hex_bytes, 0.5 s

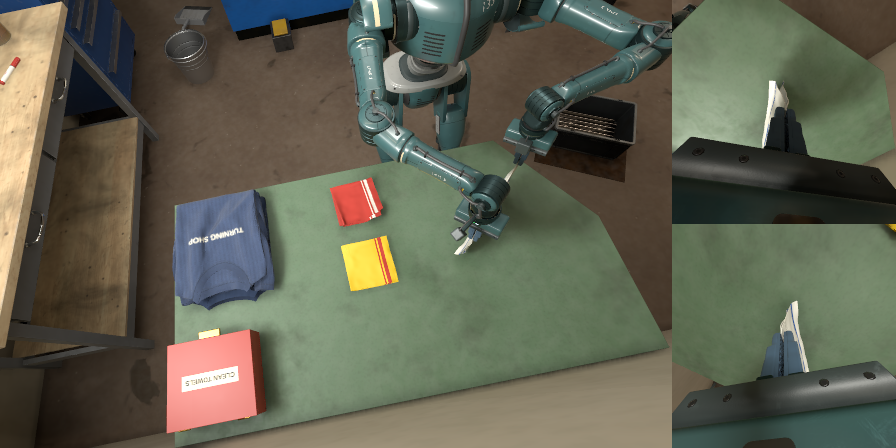R 295 869 318, 12 99 -8, -80 14 58, 3. L 451 867 540, 11 99 -9, 80 -14 -58, 2. Base. Camera 1843, -7 92 38, 100 8 0

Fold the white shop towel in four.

8088CE8B58278067FFF298007298B87CC800804FFF800800800
